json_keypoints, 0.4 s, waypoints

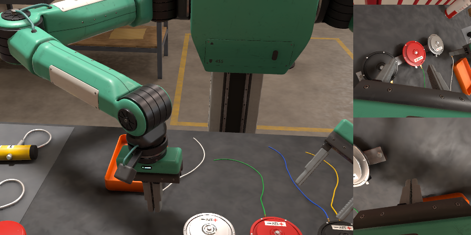R 595 -203 884, 0 7 -100, -9 -99 -7, 2. L 643 84 969, 34 -60 -72, -55 -75 37, 72. Camera 1136 -127 1399, -86 -6 -51, -7 100 1
{"right": {"points": [594.2, -211.3, 1003.5, 595.7, -192.2, 884.5, 593.8, -214.4, 883.0]}, "left": {"points": [601.6, 155.9, 1055.9, 617.4, 49.4, 985.8, 667.6, 118.5, 952.2]}}

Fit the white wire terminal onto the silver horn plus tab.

{"right": {"points": [591.5, -218.7, 1004.1, 593.2, -167.7, 895.0, 592.1, -186.5, 888.1]}, "left": {"points": [571.0, 90.4, 1054.0, 590.9, -8.2, 981.4, 612.0, 40.6, 948.1]}}
